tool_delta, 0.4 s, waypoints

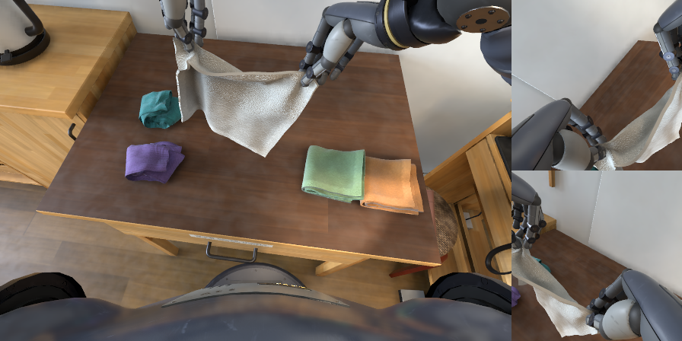R 80 271 310, -39 92 -4, -9 1 100, 0, tips 16 41 125, 22 52 126, 3 47 125, -13 47 122, -28 49 109. L -94 240 351, 0 100 0, -43 0 -90, 2, tips 12 -38 124, 20 -53 126, 4 -58 125, -12 -49 121, -28 -51 110. Base. Head 0 62. Camera 1347, 0 88 47, 100 0 0

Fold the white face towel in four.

R511476494505483483500t503534482i497478490m502490494r500501500l500500500 L502527520500500527498t507466482i499520490m500509496r499499501l500500500 B499500500
